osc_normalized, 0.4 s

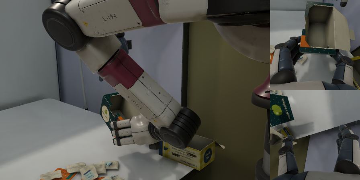R 629 -109 198, 0 0 -100, 97 -26 0, 126, tips 0 -75 145, 23 74 147, 0 74 147, -23 74 147. L 461 18 109, 91 -24 -34, -26 -97 0, 65, tips 0 46 145, 23 -37 146, 0 -37 146, -23 -37 146. Camera -106 617 461, 64 -71 -28, -75 -67 -1

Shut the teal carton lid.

[-0.141, 0.027, -0.310, 0.013, -0.008, 0.014, -1.00, 0.000, 0.000, 0.000, 0.000, 0.000, 0.000, 0.000, 0.000, 0.000, 0.000, 0.000, 0.000, 0.000, 0.000, 0.000, 0.000, 0.000, 0.000, 0.20, 0.000, 0.000, 0.000, 0.000, 0.000, 0.000, 0.000, 0.000, 0.000, 0.000, 0.000, 0.000]
